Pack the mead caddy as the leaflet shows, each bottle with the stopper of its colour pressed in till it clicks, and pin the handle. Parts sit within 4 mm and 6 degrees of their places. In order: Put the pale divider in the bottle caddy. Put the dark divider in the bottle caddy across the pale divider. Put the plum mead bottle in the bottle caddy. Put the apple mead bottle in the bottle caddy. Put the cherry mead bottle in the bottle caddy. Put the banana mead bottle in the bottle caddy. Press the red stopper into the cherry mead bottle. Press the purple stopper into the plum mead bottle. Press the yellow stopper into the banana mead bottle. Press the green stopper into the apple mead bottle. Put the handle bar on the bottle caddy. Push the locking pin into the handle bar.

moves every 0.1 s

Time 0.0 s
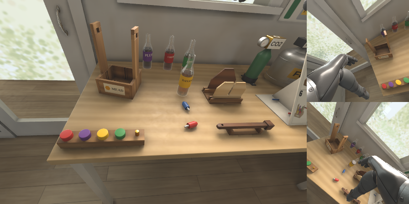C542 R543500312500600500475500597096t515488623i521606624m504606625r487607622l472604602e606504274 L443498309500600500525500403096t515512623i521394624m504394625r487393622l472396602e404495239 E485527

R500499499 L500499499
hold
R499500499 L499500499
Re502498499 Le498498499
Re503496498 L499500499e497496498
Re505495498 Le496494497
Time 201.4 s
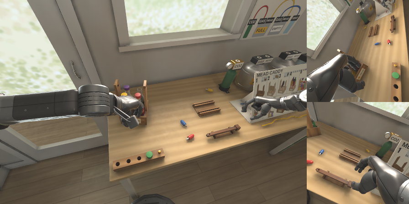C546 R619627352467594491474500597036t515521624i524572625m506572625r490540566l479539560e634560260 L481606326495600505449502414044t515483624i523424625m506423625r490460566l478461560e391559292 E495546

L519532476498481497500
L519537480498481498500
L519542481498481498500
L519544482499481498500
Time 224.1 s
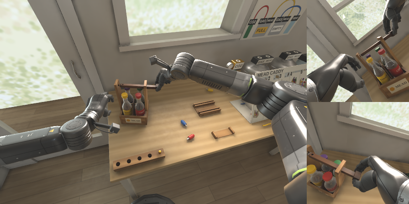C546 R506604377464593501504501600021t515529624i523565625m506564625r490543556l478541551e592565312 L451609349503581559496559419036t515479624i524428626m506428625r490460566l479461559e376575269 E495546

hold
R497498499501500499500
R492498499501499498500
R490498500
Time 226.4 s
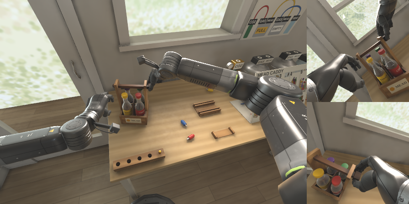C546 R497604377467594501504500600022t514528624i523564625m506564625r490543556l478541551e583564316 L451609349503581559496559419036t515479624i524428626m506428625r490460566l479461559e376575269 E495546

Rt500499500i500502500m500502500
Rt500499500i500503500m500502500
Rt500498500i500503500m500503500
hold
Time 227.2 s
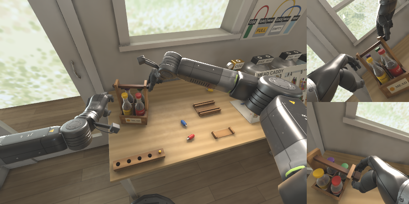C546 R497604377467594501504500600031t515524624i523569625m506570625r490541561l478540555e583564316 L451609349503581559496559419036t515479624i524428626m506428625r490460566l479461559e376575269 E495546

R522499497r500500502
R527498493500501500500i501501501r500500502l501499504
R519498485500501501500r500500502l500500502
R506498481500501501500r500500502
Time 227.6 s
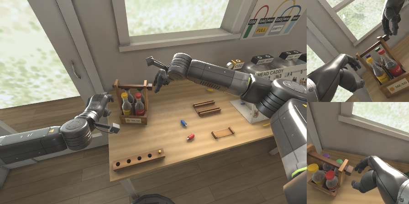C546 R505604375466594502505500600032t515524624i524571626m506570625r490541563l479539559e591564313 L451609349503581559496559419036t515479624i524428626m506428625r490460566l479461559e376575269 E495546

R497498485r500500502
R491497492500501500500r500500502
R490498497
R492499499
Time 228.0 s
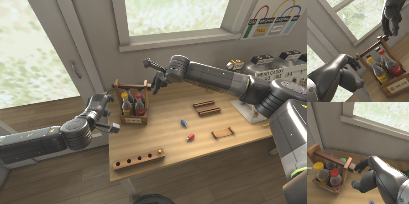C546 R502603371466594502506500600032t515524624i524570626m506570625r490541566l479539559e590565313 L451609349503581559496559419036t515479624i524428626m506428625r490460566l479461559e376575269 E495546

hold
hold
hold
hold
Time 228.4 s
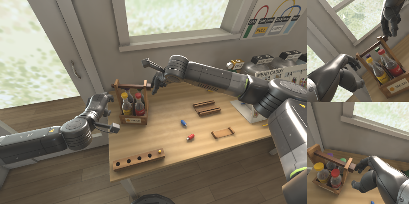C546 R501603371466594502507500600031t515524624i524570626m506570625r490541566l479539559e589565313 L451609349503581559496559419036t515479624i524428626m506428625r490460566l479461559e376575269 E495546

Ri500500499
hold
hold
hold
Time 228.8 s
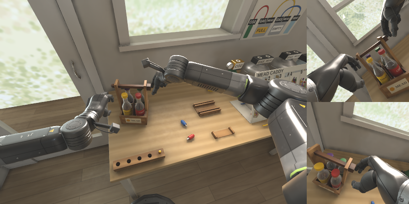C546 R501603371466594502507500600031t515524624i524570625m506570625r490541566l479539559e589565313 L451609349503581559496559419036t515479624i524428626m506428625r490460566l479461559e376575269 E495546

R507490499
R516485497500499500500
R526493490500496498500i500500501e525494488
R532508481501493496500e531498483
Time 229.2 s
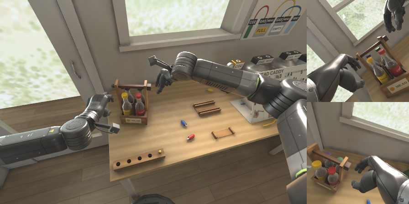C546 R509601368468595501503500600032t515524624i524571625m506570625r490541566l479539559e595563311 L451609349503581559496559419036t515479624i524428626m506428625r490460566l479461559e377575269 E495546

R534519475501490495500e535503478
R534524474501489495500e533507476
R533527473501489494500e533506474
R533527473502489494500
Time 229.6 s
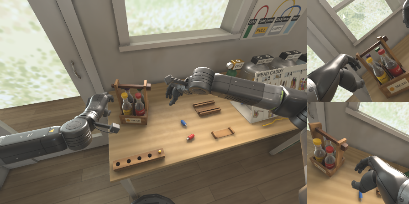C546 R521610359474597499490498599032t515524624i524570626m506570625r490541566l479539559e608565302 L451609349503581559496559419036t515479624i524428626m506428625r490460566l479461559e376575269 E495546

R531525474502489494500
R529523476501490495500
R523518481501492496500
R516512487501495498500
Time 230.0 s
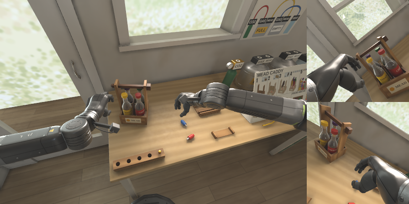C546 R532619350481598498476497597032t515524624i524570626m506570625r490541566l479539559e618566291 L451609349503581559496559419036t515479624i524428626m506428625r490460566l479461559e376575269 E495546

R507505493500498499500
hold
hold
hold
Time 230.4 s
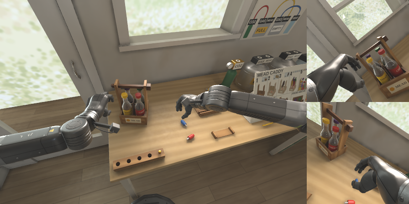C546 R534621348482598498474497597032t515524624i524570626m506570625r490541566l479539559e620566289 L451609349503581559496559419036t515479624i524428626m506428625r490460566l479461559e376575269 E495546

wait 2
B500501500
B497508505
B493520512
R497498498 B487535521
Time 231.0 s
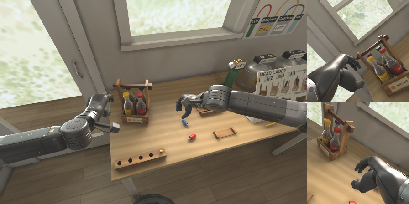C546 R533621348482598498474498597032t515524624i524570626m506570625r490541566l479539559e617566288 L450609348502581558496558419036t515479624i524428626m506428625r490460566l479461559e374575268 E495546

B483547528
B479554533
B479556533
B479554532
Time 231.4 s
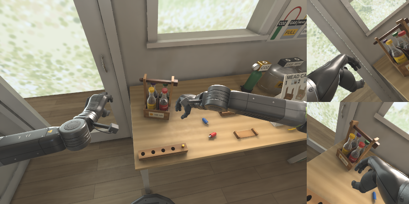C546 R534620348483598498474497597032t515524624i524570626m506570625r490541566l479539559e620566290 L451609348503581559497559419036t515479624i524428626m506428625r490460566l479461559e376575268 E495546

R505501500500500500500 B483546528
R505501501 B487535522
B492521513
L504499502500500500500
